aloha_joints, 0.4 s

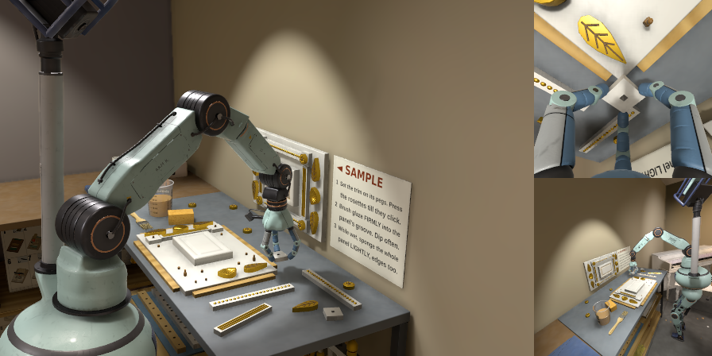R joints -19 46 83 -4 42 9, 566 193 71, 7 0 -100, 97 23 7, 48, tips 0 -31 147, 28 16 146, -29 17 147. Torso joints 316. Base. Camera -225 -1157 755, 46 84 -27, 88 -48 1
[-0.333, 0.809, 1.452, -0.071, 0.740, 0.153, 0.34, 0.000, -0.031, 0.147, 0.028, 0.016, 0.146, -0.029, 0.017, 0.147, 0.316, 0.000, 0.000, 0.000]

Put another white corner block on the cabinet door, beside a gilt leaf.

[-0.461, 0.812, 1.453, -0.089, 0.746, 0.270, 0.23, 0.000, -0.025, 0.145, 0.021, 0.012, 0.144, -0.020, 0.013, 0.145, 0.316, 0.000, 0.000, 0.000]
